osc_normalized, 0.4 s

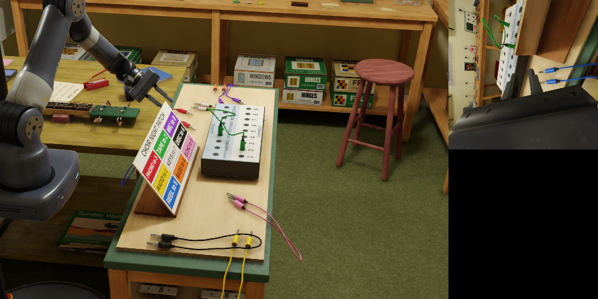R 383 424 153, 82 -15 -56, -55 -50 -67, 24. Base. Camera 772 -1329 998, -9 86 -49, 99 12 2

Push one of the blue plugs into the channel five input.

[-0.078, 0.010, -0.131, -0.390, 0.098, 0.613, 0.57, 0.000, 0.000, 0.000]
